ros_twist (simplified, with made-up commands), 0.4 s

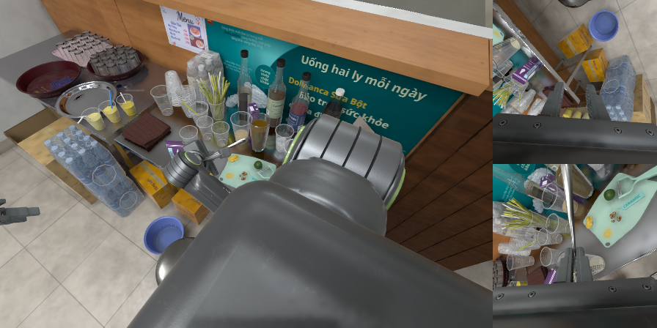R 426 -386 254, 25 -70 -67, -72 33 -61, 4. L 682 27 286, 9 -51 -85, 64 69 -35, 32. Camera 96 -64 817, 31 -51 -80, -85 -53 0

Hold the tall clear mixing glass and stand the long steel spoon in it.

right_twist: {linear: {x: 0.101, y: 0.029, z: 0.078}, angular: {x: -0.52, y: 0.06, z: 0.52}}
right_gripper: {position: 0.000}
left_twist: {linear: {x: 0.002, y: -0.124, z: 0.080}, angular: {x: -0.32, y: -0.24, z: -0.35}}
left_gripper: {position: 0.032}
